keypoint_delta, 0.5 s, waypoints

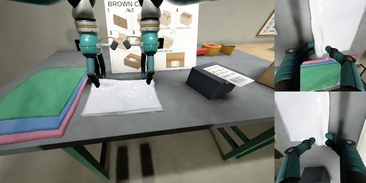R 40 199 314, 1 98 -18, -8 18 98, 26, tips 0 -22 145, 12 21 147, -12 21 147. L -141 199 297, 0 98 -19, 9 -19 -98, 27, tips 0 23 145, 12 -21 147, -12 -22 147. Base. Head -7 40. Camera 234, 0 65 76, 100 0 0

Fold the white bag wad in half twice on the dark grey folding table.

R500469501503495472498506530t500485500i500515500m500515500 L500468503503495473498506529t500514500i500485500m500486500 B500500500 E501500
